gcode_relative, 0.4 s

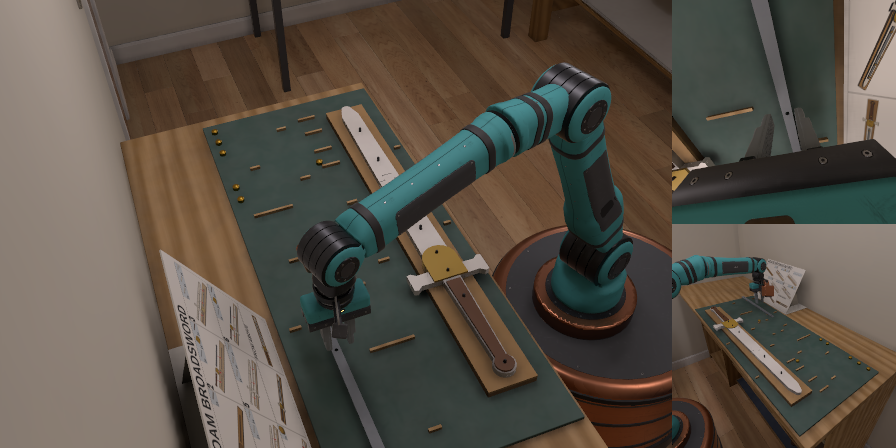R 746 370 74, -1 0 -100, 98 19 -1, 30. Base. Camera 812 1183 1167, -7 -71 -70, -99 15 -5

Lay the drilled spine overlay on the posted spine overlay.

G91 G1 X0.3 Y0.5 Z-4.1
